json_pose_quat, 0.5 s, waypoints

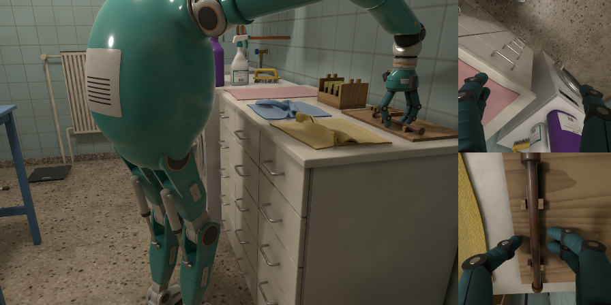R 311 -649 889, 1 -1 -100, 80 -60 1, 36, tips 0 -27 146, 12 26 147, -12 26 147. L 400 272 1030, 14 0 -99, 0 100 0, 126, tips 0 75 145, 12 -74 147, -12 -74 147. Base. Camera -716 -889 1133, 72 61 -34, 64 -77 -1
{"right": {"position": [0.311, -0.649, 0.889], "rotation": [0.006, 0.894, 0.448, 0.002], "gripper": 0.036, "thumb": [0.000, -0.027, 0.146], "index": [0.012, 0.026, 0.147], "middle": [-0.012, 0.026, 0.147]}, "left": {"position": [0.400, 0.272, 1.030], "rotation": [0.071, -0.002, 0.997, 0.001], "gripper": 0.126, "thumb": [0.000, 0.075, 0.145], "index": [0.012, -0.074, 0.147], "middle": [-0.012, -0.074, 0.147]}, "base": [0.000, 0.000, 0.000]}

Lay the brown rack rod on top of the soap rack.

{"right": {"gripper": 0.016, "thumb": [0.000, -0.017, 0.146], "index": [0.012, 0.016, 0.147], "middle": [-0.012, 0.014, 0.147]}}
